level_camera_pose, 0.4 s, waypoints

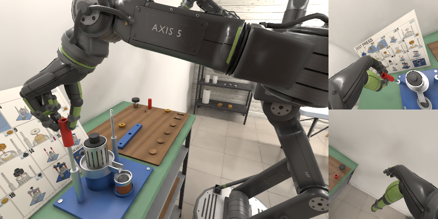R 50 1 1094, 0 100 0, -93 0 37, 96, tips 15 -12 123, 21 106 124, 4 106 125, -13 107 122, -28 104 102. L -198 177 311, -1 100 1, 100 1 -2, 12, tips 14 -33 124, 24 -60 126, 6 -59 126, -10 -43 56, -22 -42 51. Base. Camera 416, 2 41 91, 100 -4 0
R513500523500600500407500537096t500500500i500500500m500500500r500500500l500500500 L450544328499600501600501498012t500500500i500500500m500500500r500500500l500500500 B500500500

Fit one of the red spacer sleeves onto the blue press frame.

L450559328499600501600501498000t501490498i498507497m500504498l501501501
